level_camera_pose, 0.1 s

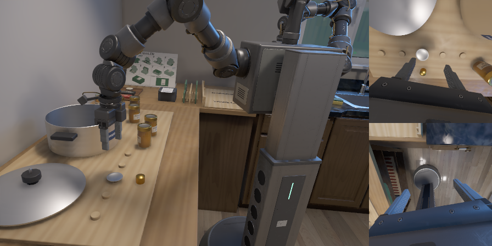R 531 173 1373, 0 100 0, 98 0 19, 110. L -212 368 721, 0 100 0, 24 0 97, 72. Base. Camera 508, 2 37 93, 100 -7 0
R633543593500600500598500519110 L447592430500600500524500597072 B500500500

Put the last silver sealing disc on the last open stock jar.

L449601423500600500512500599072
